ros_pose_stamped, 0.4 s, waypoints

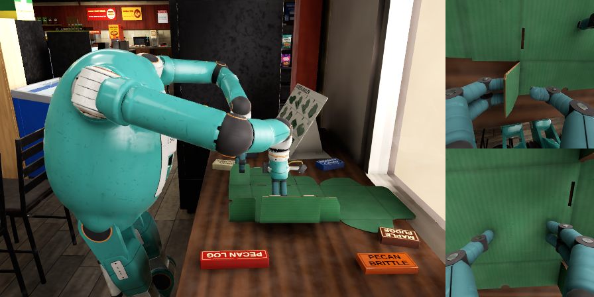R 467 -62 19, 0 -1 -100, 0 -100 1, 84, tips 0 -51 145, 12 50 147, -12 50 147. L 362 114 47, 2 -22 -97, 1 -97 22, 28, tips 0 22 126, 12 -23 128, -12 -22 128. Base. Camera 323 -1041 527, -2 95 -32, 100 2 -1
right_pose: {position: {x: 0.4668, y: -0.0618, z: 0.0187}, orientation: {x: 1.000, y: -0.001, z: 0.002, w: 0.006}}
right_gripper: {position: 0.0839}
right_thumb: {thumb_x: 0.0000, thumb_y: -0.0509, thumb_z: 0.1452}
right_index: {index_x: 0.0115, index_y: 0.0499, index_z: 0.1466}
right_middle: {middle_x: -0.0115, middle_y: 0.0504, middle_z: 0.1466}
left_pose: {position: {x: 0.3622, y: 0.1139, z: 0.0471}, orientation: {x: 0.994, y: 0.006, z: 0.007, w: 0.112}}
left_gripper: {position: 0.0279}
left_thumb: {thumb_x: 0.0000, thumb_y: 0.0224, thumb_z: 0.1262}
left_index: {index_x: 0.0115, index_y: -0.0226, index_z: 0.1281}
left_middle: {middle_x: -0.0115, middle_y: -0.0225, middle_z: 0.1281}
base: {forward: 0.0000, left: 0.0000, turn_left: 0.000}

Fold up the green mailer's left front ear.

right_pose: {position: {x: 0.4667, y: -0.0622, z: 0.0020}, orientation: {x: 1.000, y: -0.004, z: 0.000, w: 0.005}}
right_gripper: {position: 0.0852}
right_thumb: {thumb_x: 0.0000, thumb_y: -0.0554, thumb_z: 0.1460}
right_index: {index_x: 0.0115, index_y: 0.0485, index_z: 0.1468}
right_middle: {middle_x: -0.0115, middle_y: 0.0447, middle_z: 0.1477}
left_pose: {position: {x: 0.3628, y: 0.0467, z: 0.0504}, orientation: {x: 0.998, y: 0.006, z: 0.005, w: 0.062}}
left_gripper: {position: 0.0434}
left_thumb: {thumb_x: 0.0000, thumb_y: 0.0293, thumb_z: 0.1298}
left_index: {index_x: 0.0115, index_y: -0.0317, index_z: 0.1317}
left_middle: {middle_x: -0.0115, middle_y: -0.0317, middle_z: 0.1317}
